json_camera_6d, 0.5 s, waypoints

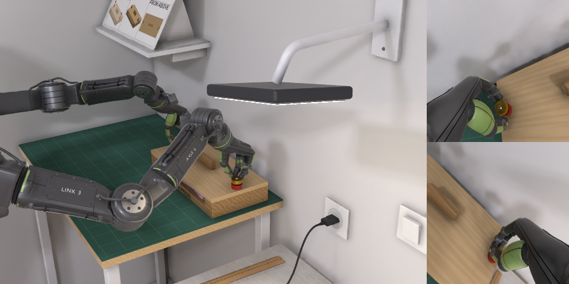R 56 91 1561, 3 91 42, 74 -30 61, 0, tips 24 46 119, 22 57 123, 6 63 125, -10 43 56, -22 42 51. L -110 -15 1821, 2 92 40, -71 30 -64, 36, tips 14 -21 124, 24 -73 125, 6 -72 125, -10 -40 66, -21 -39 60. Base. Camera 805, -3 -91 -40
{"right": {"position": [0.056, 0.091, 1.561], "rotation": [-0.677, -0.291, 0.676, 0.736, -0.303, 0.606], "gripper": 0.000, "thumb": [0.024, 0.046, 0.119], "index": [0.022, 0.057, 0.123], "middle": [0.006, 0.063, 0.125], "ring": [-0.010, 0.043, 0.056], "little": [-0.022, 0.042, 0.051]}, "left": {"position": [-0.110, -0.015, 1.821], "rotation": [0.708, 0.267, -0.653, -0.706, 0.296, -0.644], "gripper": 0.036, "thumb": [0.014, -0.021, 0.124], "index": [0.024, -0.073, 0.125], "middle": [0.006, -0.072, 0.125], "ring": [-0.010, -0.040, 0.066], "little": [-0.021, -0.039, 0.060]}, "base": [0.000, 0.000, 0.000]}

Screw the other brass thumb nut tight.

{"right": {"position": [0.058, 0.095, 1.556], "rotation": [-0.673, -0.291, 0.680, 0.739, -0.295, 0.605], "gripper": 0.009, "thumb": [0.016, 0.034, 0.123], "index": [0.023, 0.060, 0.125], "middle": [0.006, 0.058, 0.124], "ring": [-0.010, 0.042, 0.058], "little": [-0.021, 0.042, 0.052]}, "left": {"position": [-0.110, -0.015, 1.818], "rotation": [0.708, 0.268, -0.653, -0.706, 0.296, -0.643], "gripper": 0.036, "thumb": [0.015, -0.022, 0.124], "index": [0.023, -0.073, 0.125], "middle": [0.006, -0.073, 0.125], "ring": [-0.010, -0.040, 0.066], "little": [-0.021, -0.039, 0.060]}, "base": [0.000, 0.000, -0.001]}
